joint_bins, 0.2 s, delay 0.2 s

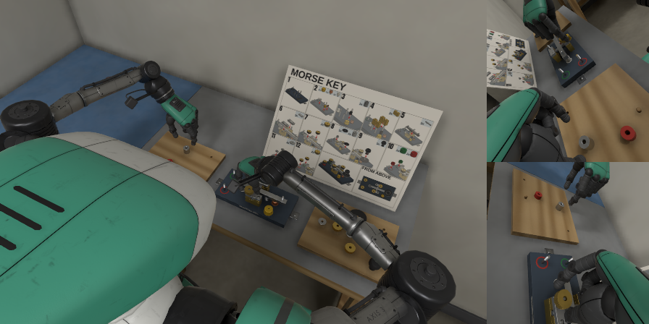R joints 79 39 -84 110 64 -56 20, 460 8 76, 0 0 -100, 60 80 0, 6, tips -2 32 125, 31 62 126, 6 44 69, -10 41 62, -22 41 57. L joints 87 51 -90 67 125 -76 -83, 541 268 78, 0 0 -100, 3 100 0, 32, tips 15 -15 124, 15 -80 126, 6 -44 74, -10 -40 66, -21 -39 59. Torso joints 281. Base. Camera -45 -220 849, 58 28 -77, 44 -90 1

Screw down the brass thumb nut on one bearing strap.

128 128 128 128 128 128 128 0 130 128 128 127 128 128 128 128 128 128 128 128 128 128 128 128 128 128 128 128 128 128 86 128 128 128 128 128 128 128 128 128 128 128 128 128 128 128 128 128 128 128
